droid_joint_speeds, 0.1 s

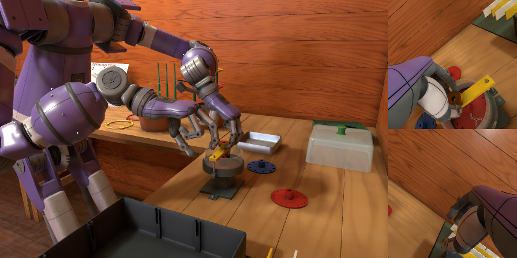R joints 35 30 -31 124 1 -64 37, 518 -108 212, 47 8 -88, 87 15 47, 39, tips 15 20 124, 24 74 125, 6 74 126, -10 40 66. L joints 80 46 -82 116 32 -73 72, 481 113 145, -1 0 -100, -100 7 1, 23, tips 15 -28 124, 24 -67 125, 6 -66 125, -11 -43 56. Torso joints 488. Base. Camera 780 -630 434, -45 84 -30, 88 47 -1

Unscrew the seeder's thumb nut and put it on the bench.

[0.01, 0.00, 0.00, 0.02, 0.01, -0.02, 0.00, 0.59, 0.000, 0.000, 0.000, 0.000, 0.000, 0.000, 0.000, 0.000, 0.000, 0.000, 0.000, 0.000, -0.04, -0.63, 0.10, -0.31, -0.11, -1.49, 1.63, 0.91, 0.000, 0.000, 0.000, 0.000, 0.000, 0.000, 0.000, 0.000, 0.000, 0.000, 0.000, 0.000, -0.004, 0.000, 0.000, 0.00]
